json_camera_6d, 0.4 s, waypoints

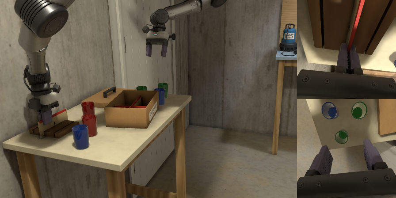R 37 -214 1412, -8 100 1, -91 -8 41, 65. L -374 78 1082, 5 96 29, 91 7 -41, 3. Base. Camera 426, -5 -95 -29
{"right": {"position": [0.037, -0.214, 1.412], "rotation": [-0.409, -0.025, -0.912, -0.909, -0.079, 0.410], "gripper": 0.065}, "left": {"position": [-0.374, 0.078, 1.082], "rotation": [0.411, -0.288, 0.865, 0.910, 0.072, -0.408], "gripper": 0.003}, "base": [0.000, 0.000, 0.000]}

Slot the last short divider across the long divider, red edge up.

{"right": {"position": [0.037, -0.214, 1.412], "rotation": [-0.409, -0.025, -0.912, -0.909, -0.079, 0.410], "gripper": 0.065}, "left": {"position": [-0.364, 0.010, 1.067], "rotation": [0.348, -0.292, 0.891, 0.936, 0.056, -0.348], "gripper": 0.000}, "base": [0.000, 0.000, 0.000]}
